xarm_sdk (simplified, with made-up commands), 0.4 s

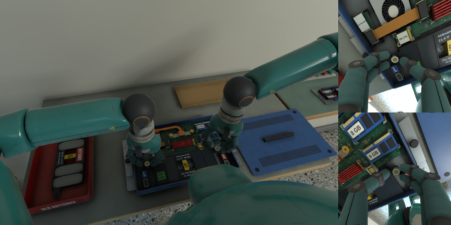R 332 -114 49, 0 1 -100, -47 -88 -1, 18, tips 0 -18 145, 12 17 147, -12 17 147. L 331 116 47, 0 0 -100, -48 -88 0, 19, tips 0 19 146, 12 -18 147, -12 -17 147. Base. Camera 49 127 592, 63 -17 -76, -24 -97 2
right.set_servo_cartesian([332.2, -114.0, 49.1, -179.4, 0.4, -28.0])
right.set_gripper_position(124)
right.move_thumb(0.0, -18.1, 145.5)
right.move_index(11.5, 17.2, 146.7)
right.move_middle(-11.5, 17.4, 146.6)
left.set_servo_cartesian([331.5, 116.4, 46.6, 179.9, -0.2, -28.4])
left.set_gripper_position(130)
left.move_thumb(0.0, 18.7, 145.7)
left.move_index(11.5, -17.9, 146.8)
left.move_middle(-11.5, -17.4, 146.8)
base.move(0.0, 0.0, 0.0)

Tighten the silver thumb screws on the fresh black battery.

right.set_servo_cartesian([330.2, -114.1, 47.8, -179.3, -0.1, 23.9])
right.move_thumb(0.0, -18.1, 145.4)
right.move_index(11.5, 16.9, 146.8)
right.move_middle(-11.5, 17.1, 146.9)
left.set_servo_cartesian([332.8, 116.7, 46.2, 179.9, 0.0, 23.5])
left.move_thumb(0.0, 19.2, 145.9)
left.move_index(11.5, -18.3, 146.5)
left.move_middle(-11.5, -17.2, 146.8)
base.move(-0.2, 0.1, 0.0)
